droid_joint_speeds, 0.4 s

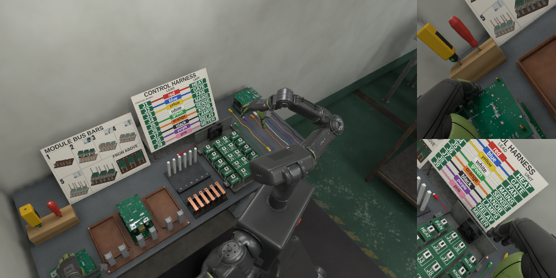R joints 106 100 -66 132 95 -90 33, 312 -379 298, 1 0 -100, 100 -1 1, 96, tips 15 -12 123, 21 106 124, 4 106 125, -13 107 122, -28 104 102. L joints 59 76 -65 70 111 -41 -37, 537 525 78, 15 -6 -99, -95 28 -16, 96, tips 17 7 124, 21 -109 122, 4 -105 126, -13 -107 121, -28 -99 105. Torso joints 400. Base. Camera -27 558 1339, 33 -54 -78, -82 -57 5

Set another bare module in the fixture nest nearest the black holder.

[0.00, 0.00, 0.00, 0.00, 0.00, 0.00, 0.00, 0.00, 0.000, 0.000, 0.000, 0.000, 0.000, 0.000, 0.000, 0.000, 0.000, 0.000, 0.000, 0.000, 0.000, 0.000, 0.000, 0.01, 0.01, 0.01, 0.00, -0.01, -0.02, 0.01, 0.13, -0.004, 0.000, 0.001, 0.000, 0.000, 0.000, 0.000, 0.000, 0.000, 0.000, 0.000, 0.000, 0.000, 0.000, 0.000, 0.000, 0.000, 0.000, 0.000]
